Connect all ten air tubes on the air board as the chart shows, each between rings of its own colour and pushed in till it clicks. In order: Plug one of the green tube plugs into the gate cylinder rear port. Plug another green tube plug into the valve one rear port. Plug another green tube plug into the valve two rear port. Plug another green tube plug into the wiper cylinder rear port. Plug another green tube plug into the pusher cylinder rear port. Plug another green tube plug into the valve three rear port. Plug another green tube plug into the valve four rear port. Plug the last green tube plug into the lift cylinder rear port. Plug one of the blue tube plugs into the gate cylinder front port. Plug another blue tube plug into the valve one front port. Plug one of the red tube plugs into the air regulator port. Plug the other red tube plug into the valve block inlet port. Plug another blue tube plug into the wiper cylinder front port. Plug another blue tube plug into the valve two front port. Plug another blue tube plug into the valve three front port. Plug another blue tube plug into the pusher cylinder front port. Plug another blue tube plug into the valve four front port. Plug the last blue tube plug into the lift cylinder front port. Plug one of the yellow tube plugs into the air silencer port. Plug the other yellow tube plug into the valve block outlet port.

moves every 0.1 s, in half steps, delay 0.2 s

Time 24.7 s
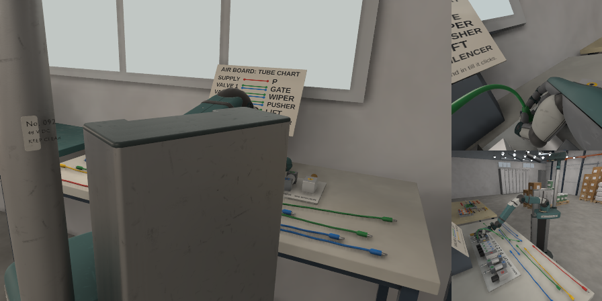C517 R551612568481544588597495523007t518531606i518562608m506545563e503536453

R502480454t499500500i500501500m500500506
R490474447500502500500m500500506
R477472442499502502500m500500506
R467470434496502507500m500499505
R462470431492504514500m500499504
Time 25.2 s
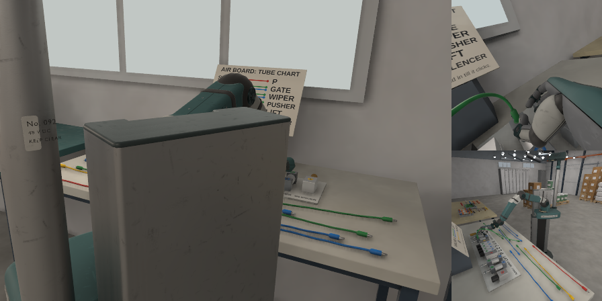C517 R550607554483544588598496521009t518530606i518564608m506545570e503523448

R471478447481508531500
R481488465469514547500
R483492471463518554500
R481490465461522553500
R480494460460526551500
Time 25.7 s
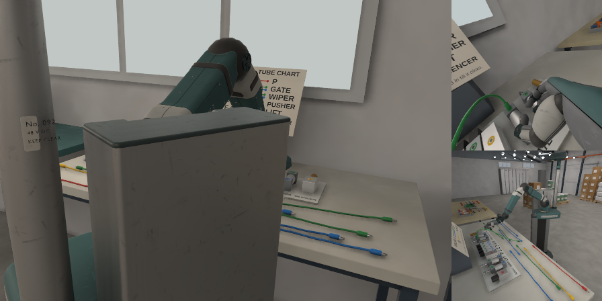C517 R544603541477552582596525511008t518530606i518564608m506544574e498505439

R479500457459528548500
R480506455456530546500
R480512455454530542500
R481518458453532539500
R482524461452534537500
